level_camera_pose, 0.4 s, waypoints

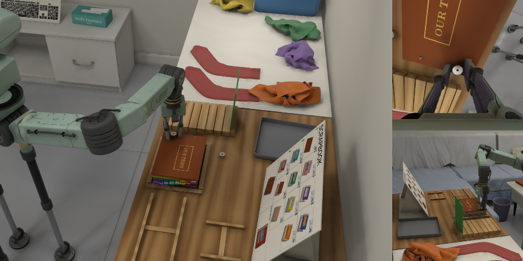R -66 1116 1208, 0 100 0, -99 0 -14, 30. Base. Camera 1191, 1 68 74, 100 -1 0
R483779552500600500401500486030 B500500500

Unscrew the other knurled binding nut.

R483779552500600500400500495015
